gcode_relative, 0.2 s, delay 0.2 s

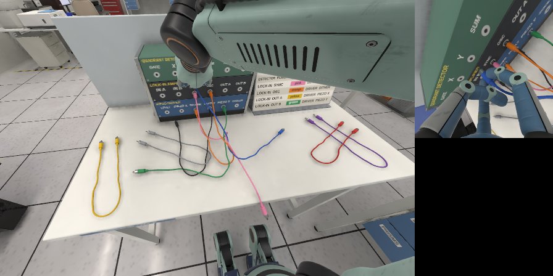R 523 177 1074, 77 0 -64, -64 0 -77, 21, tips 0 29 108, 11 7 145, -12 7 145. Base. Head -9 49. Camera 96 198 1276, 65 -10 -75, -15 -99 0

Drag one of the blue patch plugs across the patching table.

G91 G1 X10.9 Y-1.0 Z1.9 A0.6 B0.4 C-2.5 S5.5
